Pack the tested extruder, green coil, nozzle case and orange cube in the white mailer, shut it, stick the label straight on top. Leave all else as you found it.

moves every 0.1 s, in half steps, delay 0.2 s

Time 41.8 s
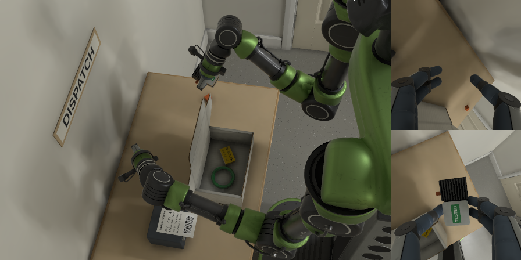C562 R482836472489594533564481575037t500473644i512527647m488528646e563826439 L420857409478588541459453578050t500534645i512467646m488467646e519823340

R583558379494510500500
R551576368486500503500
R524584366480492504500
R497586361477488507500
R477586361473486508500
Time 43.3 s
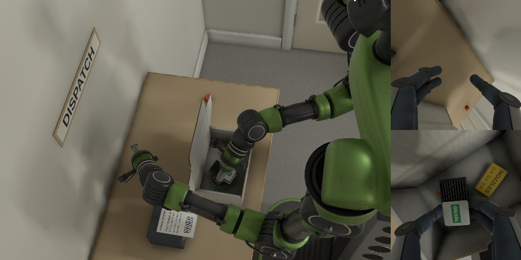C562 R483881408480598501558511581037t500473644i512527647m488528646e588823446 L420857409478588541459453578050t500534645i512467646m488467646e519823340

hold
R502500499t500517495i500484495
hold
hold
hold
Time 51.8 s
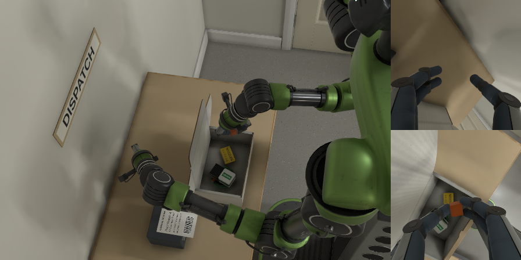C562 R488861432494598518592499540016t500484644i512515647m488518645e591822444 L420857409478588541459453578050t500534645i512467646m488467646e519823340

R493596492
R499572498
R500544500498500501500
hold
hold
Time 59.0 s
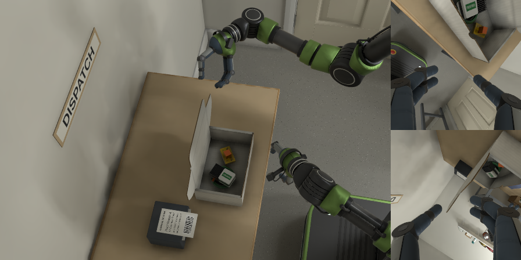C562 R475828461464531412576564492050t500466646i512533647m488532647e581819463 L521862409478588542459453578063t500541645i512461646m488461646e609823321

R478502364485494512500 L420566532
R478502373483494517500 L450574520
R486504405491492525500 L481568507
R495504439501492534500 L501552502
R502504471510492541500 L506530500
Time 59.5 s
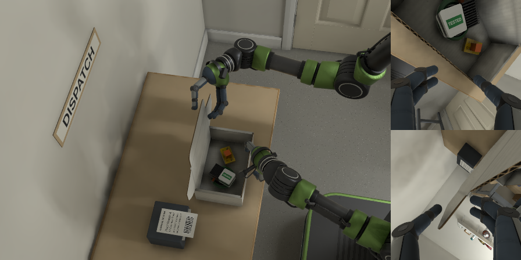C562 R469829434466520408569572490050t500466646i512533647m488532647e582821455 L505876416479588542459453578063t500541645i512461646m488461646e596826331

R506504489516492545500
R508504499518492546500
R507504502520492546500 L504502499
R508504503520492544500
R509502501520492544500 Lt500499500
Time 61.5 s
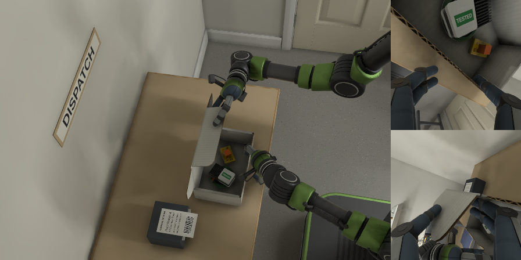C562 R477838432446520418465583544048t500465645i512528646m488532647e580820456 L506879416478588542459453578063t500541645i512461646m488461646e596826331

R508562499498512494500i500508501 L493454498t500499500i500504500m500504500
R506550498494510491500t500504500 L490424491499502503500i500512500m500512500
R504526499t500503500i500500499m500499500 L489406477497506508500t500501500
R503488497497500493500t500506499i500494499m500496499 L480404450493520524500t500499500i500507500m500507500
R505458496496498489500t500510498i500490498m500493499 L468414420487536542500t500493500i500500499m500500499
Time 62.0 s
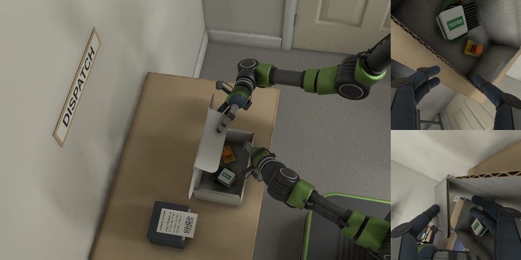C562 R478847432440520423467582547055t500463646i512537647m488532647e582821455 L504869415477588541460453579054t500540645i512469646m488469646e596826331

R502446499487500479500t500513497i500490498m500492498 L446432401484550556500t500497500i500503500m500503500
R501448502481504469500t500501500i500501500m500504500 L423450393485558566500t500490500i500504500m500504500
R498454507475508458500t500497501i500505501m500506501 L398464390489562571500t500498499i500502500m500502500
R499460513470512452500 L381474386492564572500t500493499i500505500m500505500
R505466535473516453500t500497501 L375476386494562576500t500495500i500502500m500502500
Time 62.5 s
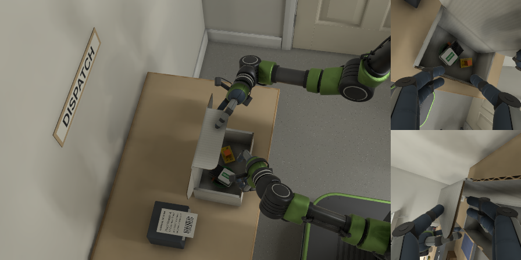C562 R479839433442522421481590539046t500467645i512530646m488530646e586822454 L492856396460581544505454589042t500532645i512473646m488473646e596826334

R514472561478518455500 L380478386494562576500t500496501
R528478597489520466500t500499500 L386480391494560578500t500499501i500499501m500499501
R538486623499520475500t500505500i500496500m500496500 L393480398496560577500t500497500i500503500m500503500
R541494641510518487500i500495500m500495500 L405482413498556570500t500499500i500499500m500499500
R536502640522512500500t500505500m500495500 L422480434501550562500t500498500i500499500m500499500
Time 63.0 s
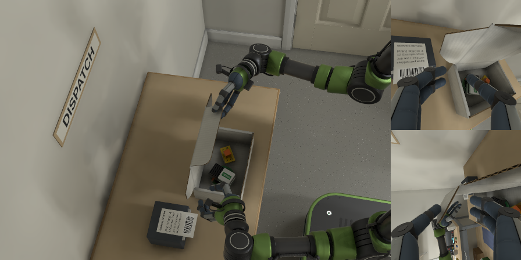C562 R481834447440529425512595528050t500465646i512532646m488532647e593824454 L467852374446557562561476575036t500528646i512475647m488475647e572825335

R519512613540504519500t500506500i500495500m500495500 L445482466501542547500i500499500m500499500
R503522578557494535500t500503499i500499500m500499500 L468482495503532533500
R492528550569488550500t500506498i500496499m500496499 L486488508502520521500
R487532537573484555500t500502499i500499500m500499500
R484534530575482558500t500505499i500496499m500496499
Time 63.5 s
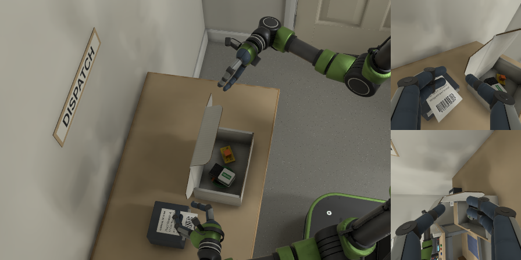C562 R484837468433539437500585553036t500473645i512527646m488526646e591823460 L455848368450538578584499554034t500526646i512475646m488475646e553819330

R481536527575482558500t500500501i500500501m500499500
R481538523575480558500t500504499i500497499m500496499
R480534521575478558500t500498501i500500501m500501501
R485530517568474553500
R487522510559472545500t500497501i500501501
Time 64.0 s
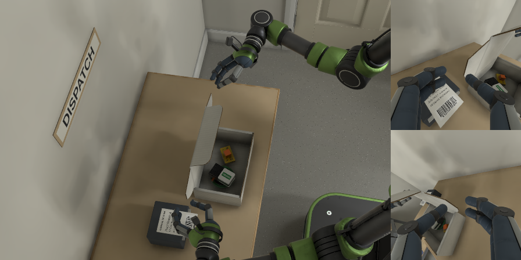C562 R480845474424540449465539585030t500477644i512524646m488523646e585820465 L455848368451537579585500553034t500526646i512475646m488475646e553819330

R490516491546474534500m500501500
R490510474531476524500
R494504474519484514500
R497502482
hold
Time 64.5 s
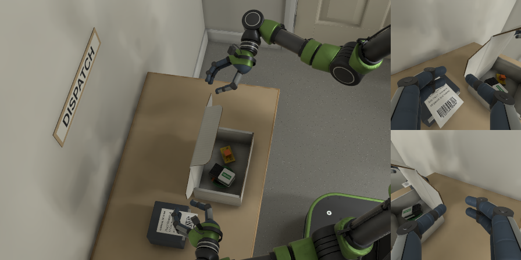C562 R477848472423537448444501583034t500474645i512525647m488525647e581818466 L455848368451537579585500553034t500526646i512475646m488475646e553819330

hold
hold
R500498478 L501498525500506500500
R498498456500498500500t500504500i500495500m500496500 L503500551500512500500
R494498436500494500500t500505500m500495500 L506500569500516500500
R491498433501492502500i500495500m500495500 L510500574500514500500t500496500i500504500m500504500
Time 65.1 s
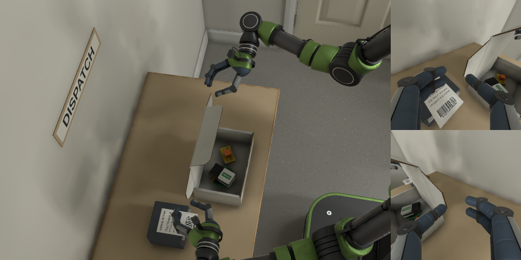C562 R477848469424537448444500583033t500475645i512524647m488524647e581819465 L455848371453537580586500551034t500526646i512475646m488475646e552819331

R488498438501492502500t500505500i500495500m500495500 L514498568500512500500t500495500i500505500m500505500
R490498448500492500500t500505500i500495500m500495500 L514498557500510500500t500495500
R495498465i500495500m500495500 L512498536t500495500i500505500m500505500
Rt500505500i500494500m500495500 L507498519t500495500i500505500m500505500
Rt500505500i500494500m500495500 Lt500495500i500505500m500505500
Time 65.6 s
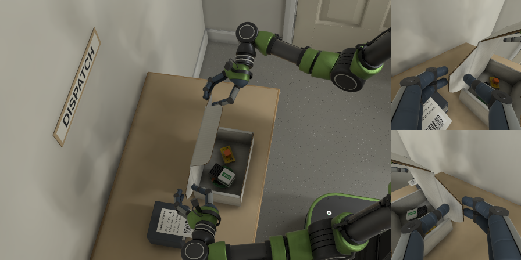C562 R474848457426537444439500580017t500482645i512516647m488517647e581819461 L457848384460537583590500543023t500520646i512480646m488480646e550818334

Rt500505500i500494500m500495500 Lt500495500i500505500m500505500
Rt500505500i500494500m500498500 Lt500495500i500505500m500505500
R504500499500502500500t500505500i500494500m500500499 L503498501500498500500t500495500i500505500m500505500
R507498497500510500500t500499500i500494500 L507498502500490500500t500495500i500505500m500505500
R510498494500520500500t500503498i500497498m500494498 L513500501500480500500t500495500i500505500m500501500
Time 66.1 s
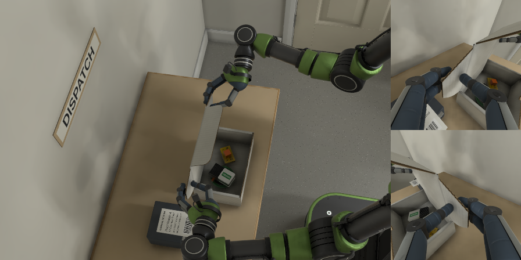C562 R474848457427537443439500579006t500488646i512509647m488513647e581819461 L457848385460537584590500543010t500514646i512486647m488486647e550818334

R515500490501530502500t500508496i500495497m500489497 L520500503500468500500t500500499i500505500
R519498488501538502500t500513494i500493495m500487496 L525498503500458500500i500505500m500500499
R523498487501542502500t500511495m500489496 L527498502500454500500t500499500i500502500m500503499
R522498485500546500500 L527498504500452500500t500493498i500502498m500507497
R519498484500546500500i500493497 L528498506501452502500t500489496i500506496m500510496
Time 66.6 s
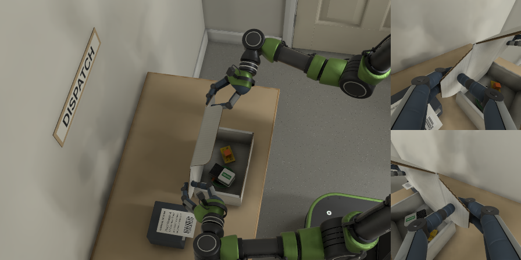C562 R476849455418538457453500588002t500490644i512506646m488512647e592824454 L459849385445538575581500559006t500511645i512492647m488485647e564823336

R518498480498548501500m500489496 L528498510501450502500t500486493i500509495m500513495
R519498477498548501500 L529498514501450502500t500488494
R520498475498546501500 L530498516503452501500
R519498471501542502500 L530496520503458501500t500490496
R517498467501536502500 L529496525503464501500i500509496
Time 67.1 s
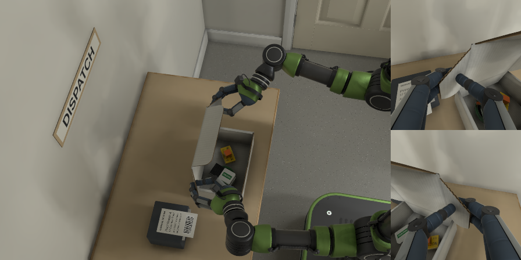C562 R480849452408538488487500599000t500492644i512506646m488512647e609826445 L465849387422538550554501584000t500507644i512493646m488487647e585826337

R513498463501532502500t500507497m500488495 L527498535500470500500
R510500460499528503500 L527500541501474502500
R510502455500522504500i500491496m500491496 L534506536503482507500i500511496
R513508456500516506500 L542514524505488513500m500507497
R524514463501510513500 L545524510507494517500
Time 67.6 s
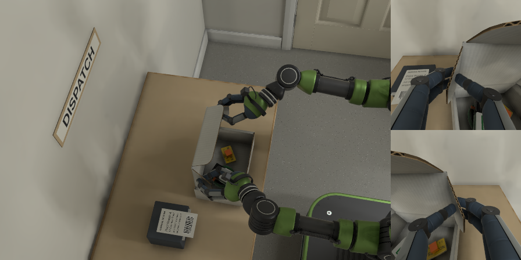C562 R482849447408537508509500600000t500492643i512507646m488509645e620826443 L469849392413537533535500594000t500506644i512491646m488490645e595826334

R532520472502504516500i500489496m500495498 L545530499506498519500i500513495m500505499
R536526482503500518500 L543536494506502519500
R532528489503498518500 L538538493506502519500
R529530491503498518500 L534540493506502519500
R527530492504498520500 L527540493506502519500
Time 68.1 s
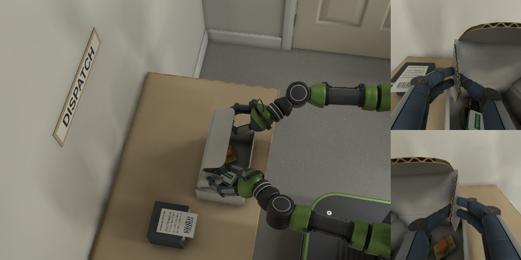C562 R488852441405527515515500599000t500492644i512508646m488507645e628825443 L477853392407523530531500595000t500507644i512491647m488491646e603825331

R523530493504498520500 L526542494506502519500
R521530494504498520500 L521540494506502519500
R517530495503498518500t500508496i500487494m500497499 L517540495505502517500
R516530496503498518500 L515536494506502515500
R510520498 L509526496504500511500
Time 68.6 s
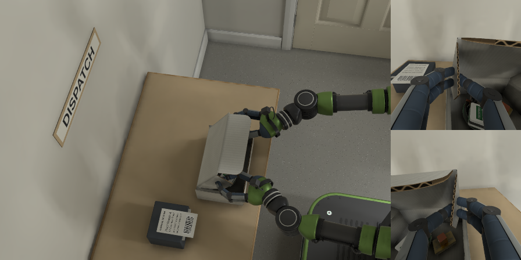C562 R492857440402515515515500599000t500492644i512508646m488507645e632824442 L482858391406510531531500595000t500507644i512491646m488491646e606825330

R506512498503500507500
hold
L501506502
hold
R499498496
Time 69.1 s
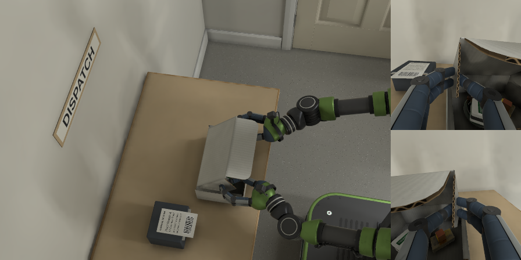C562 R494861441402508515515500599000t500492644i512508646m488507645e632824442 L483862390405503531531500595000t500507644i512492646m488490646e605825330

R500502496501498504500t500504498i500494498m500498499
R504510494501498508500t500499500i500499500m500499500
R515514494502498510500t500498500i500501500m500502500
R527510492t500497500i500502500m500503500
R545506489t500496500i500503499m500504500
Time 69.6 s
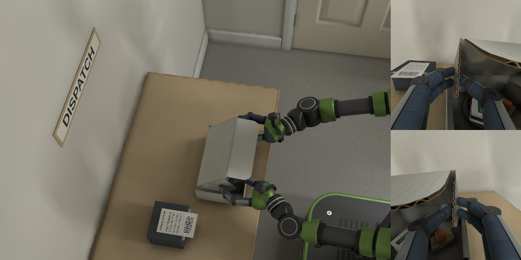C562 R495862440401505515515500599002t500490644i512510646m488508646e631824442 L483862390405503531531500595000t500507644i512492646m488490646e605825330

R562502484t500494500i500506499m500507500
R576498480497498499500t500492501i500509499m500509500
R585494477491498495500t500487501i500515500m500516500
R583486476480496487500t500489501i500513500m500512500
R573474473465494477500i500507501m500507501
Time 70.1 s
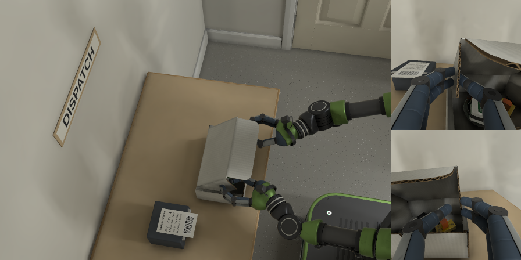C562 R507862437401505514514501599022t500481645i512520646m488520646e642822443 L483862390405503531531500595000t500507644i512492646m488490646e605825330

R562464471448494467500i500501501
R553454470436494459500
R542446470428496453500t500499500m500499500
R531438470422498451500
R517434467418502451500
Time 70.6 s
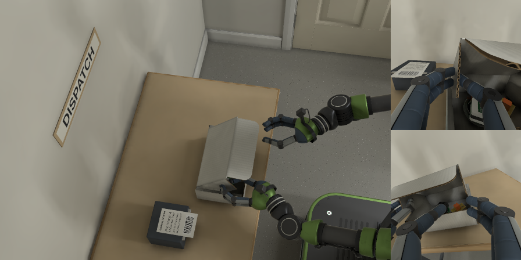C562 R520856431405530504515532594036t500473645i512526647m488527647e656815443 L483862390405503531531500595000t500507644i512492646m488490646e605825330

R505432468414504452500
R489430468413506455500
R476430471411506456500
R464432474411508456500
R453438478411508456500
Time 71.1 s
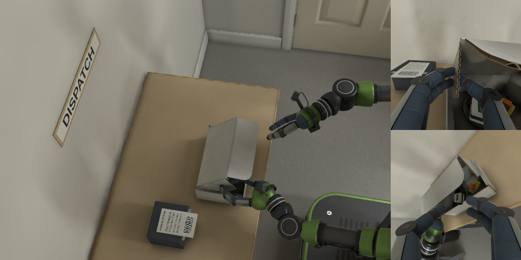C562 R521843424419555480534571562036t500473645i512526647m488526647e657815442 L483862390405503531531500595000t500507644i512492646m488490646e605825330

R446448478412506453500
R441458481414506450500
R438470484415506450500
R437480486419506453500
R438492490429504457500
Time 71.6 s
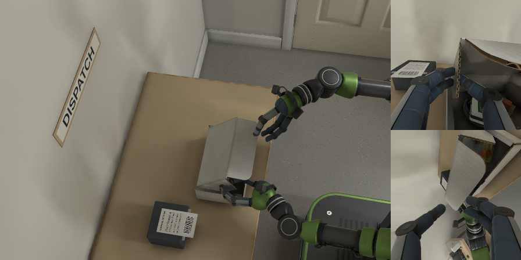C562 R509833419438557445564576507036t500473645i512526647m488526647e642822441 L483862390405503531531500595000t500507644i512492646m488490646e605825330

R444508494440504463500
R456526498457502472500 Lt500495498i500506498m500503499
R470544501 Lt500501500i500501500m500501500
R484544502 Lt500502500i500499500m500498500
R494530500 Lt500503500i500497500m500497500
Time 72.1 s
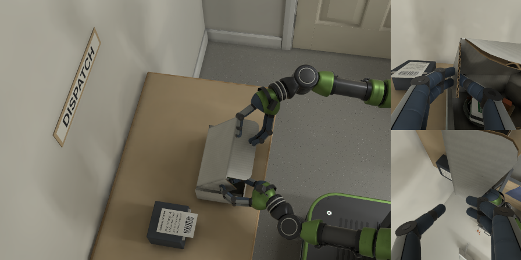C562 R500835418448547429578560483036t500473645i512526647m488526647e628825442 L483862390405503531531500595000t500507644i512491646m488490647e605825330

Lt500503500i500496500m500496500
R502504499500502500500 Lt500508500i500492500m500492500
L510498498t500509501i500492500
Ri500500499 L526496494t500508501
L543494489
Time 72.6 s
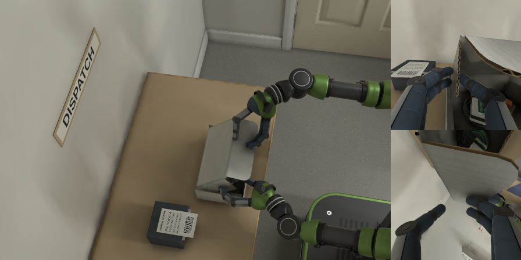C562 R499839418448547428579559481036t500473645i512526647m488526647e627825442 L483862390405504531531500595015t500515645i512484647m488483647e605825330

L559492485
Ri500501500 L567494484
L565494485
L551494488
Ri500502501 L531496492
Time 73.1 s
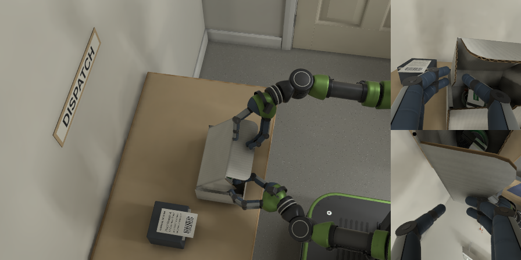C562 R499839418448547428579559481036t500473645i512525646m488526647e627825442 L494861388405504531531500595021t500519645i512481647m488481647e614822327

L516498496
R500500500
hold
hold
hold
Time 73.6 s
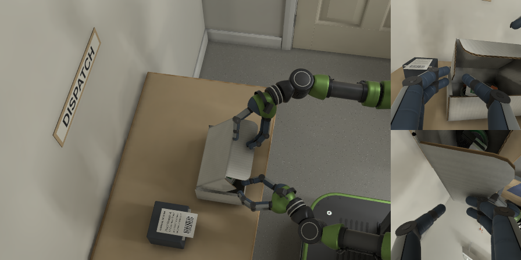C562 R499839418448547428579559481036t500473645i512526647m488526647e627825442 L498861387405503531531500595022t500520645i512481647m488481647e617821325

L503498475500498500500
L501496448t500502500i500499500m500499500
L486494422503498501500
L459492413507504502500
L412494425514514499500
